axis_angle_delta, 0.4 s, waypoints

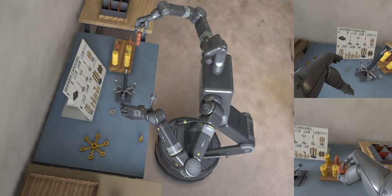R 523 -325 266, 14 48 -87, 96 -28 0, 13, tips 15 26 124, 16 64 125, 6 45 62, -10 43 56, -22 41 51. L 484 218 216, 12 -69 -72, -99 -17 0, 96, tips 15 12 123, 21 -106 124, 4 -106 125, -13 -107 122, -28 -104 102. Base. Camera 463 1163 1626, -3 -58 -81, -99 -11 11

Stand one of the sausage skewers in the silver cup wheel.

right position: -6.1 14.4 0.9; rotation: 0.02 0.01 1.00 18.4; gripper: 0.0; thumb: 0.0 1.1 -0.2; index: 0.1 -1.1 -0.3; middle: 0.0 0.0 0.0; ring: 0.0 0.0 0.0; little: 0.0 0.0 0.0
left position: 0.0 0.0 0.0
base: 0.0 0.0 0.0
